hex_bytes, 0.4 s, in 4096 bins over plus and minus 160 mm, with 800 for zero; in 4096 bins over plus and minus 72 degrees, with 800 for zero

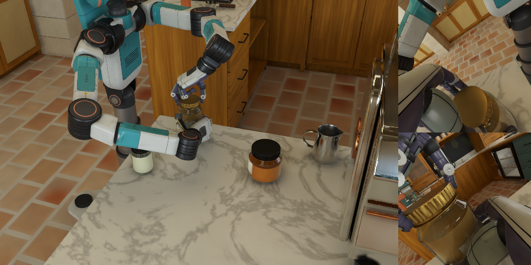R -58 836 1252, -44 35 83, 89 0 46, 76, tips 17 2 123, 21 96 121, 4 91 123, -13 91 120, -28 89 104. L -59 748 1251, 1 100 0, 100 -1 -2, 62, tips 19 -8 123, 24 -86 123, 4 -84 123, -8 -29 64, -17 -31 56. Camera 909, -2 58 82, 100 4 0

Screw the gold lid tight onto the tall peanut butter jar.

80080180080080080056E8008008008008008008008008008008008008008008007FE7FC7F87FC80686E7E27E081980D8007F080680D7FA80E800800800800800800
